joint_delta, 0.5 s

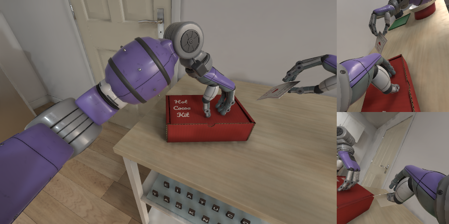R joints 94 70 -44 91 -47 32 138, 647 -276 924, 47 56 -68, 62 34 71, 16, tips 15 31 124, 21 61 125, 4 62 125, -13 61 122. L joints 113 11 -52 81 73 -83 -6, 592 -79 848, -4 -3 -100, -41 91 -1, 31, tips 15 -24 125, 21 -70 125, 5 -70 125, -13 -71 122. Torso joints 210. Base. Camera 230 12 1104, 80 11 -60, 13 -99 0

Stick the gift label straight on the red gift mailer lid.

R358499597597622343435493t499499500i500491500m500492500r500490500 L555538550422559441408501t500500500i500500501m500500500 B500500500
